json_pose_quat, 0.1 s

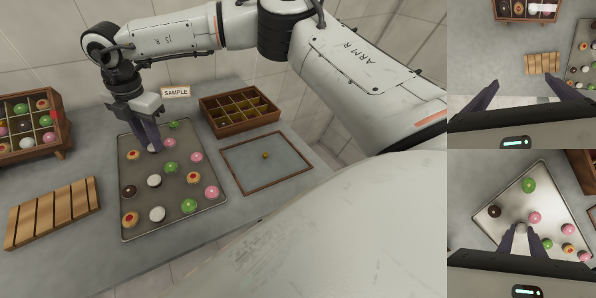R 534 -62 32, 0 0 -100, -82 -57 0, 34. L 484 290 202, 0 0 -100, 0 -100 0, 128. Head -33 49. Camera 135 -43 411, 55 -36 -76, -55 -84 0
{"right": {"position": [0.534, -0.062, 0.032], "rotation": [0.000, -0.887, 0.461, 0.001], "gripper": 0.034}, "left": {"position": [0.484, 0.290, 0.202], "rotation": [0.000, 1.000, 0.000, 0.000], "gripper": 0.128}, "head": [-0.583, 0.858]}

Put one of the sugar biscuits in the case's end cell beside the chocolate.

{"right": {"position": [0.534, -0.070, 0.051], "rotation": [0.000, -0.881, 0.473, 0.001], "gripper": 0.032}, "left": {"rotation": [0.000, 1.000, -0.001, 0.000]}}
